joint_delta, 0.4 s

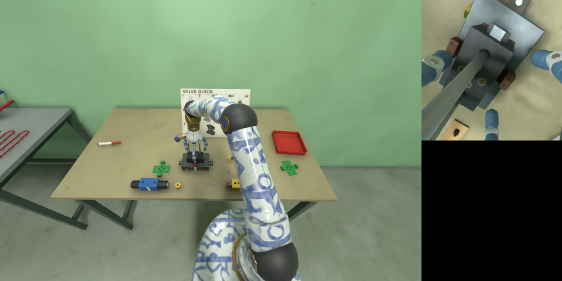R joints -14 48 17 76 -8 68 31, 522 235 79, -21 1 -98, 98 -1 -21, 96, tips 0 -56 147, 49 28 147, -49 28 147. Torso joints 569. Base. Head 0 48. Camera 19 151 731, 67 0 -74, 0 -100 0

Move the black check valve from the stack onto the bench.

R499504499507499488500499t500501500i499500500m501500500 B500500500
